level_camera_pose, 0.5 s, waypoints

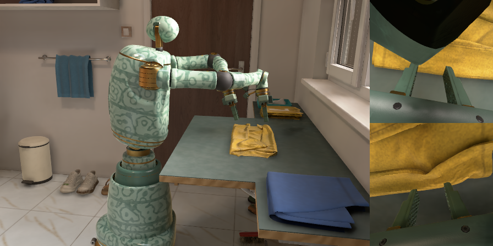R 412 415 1661, 16 97 -20, 21 16 96, 41. L 268 416 1691, 29 93 -22, -23 -16 -96, 41. Base. Camera 1289, 0 26 97, 100 -1 0
R603604665516597480521516596041 L567604673529593478477484404041 B500500500

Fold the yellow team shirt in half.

B517544538
